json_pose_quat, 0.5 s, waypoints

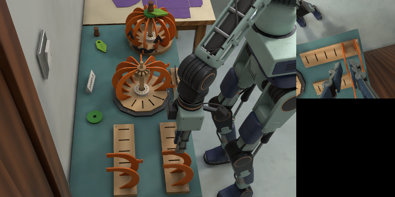R 438 350 982, 7 0 -100, 12 99 1, 20. Base. Camera 641 892 1848, -13 -63 -76, -98 19 1
{"arm": {"position": [0.438, 0.350, 0.982], "rotation": [0.033, 0.063, 0.998, 0.001], "gripper": 0.020}, "base": [0.000, 0.000, 0.000]}

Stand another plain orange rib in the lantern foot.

{"arm": {"position": [0.436, 0.350, 0.934], "rotation": [0.029, 0.067, 0.997, 0.001]}}
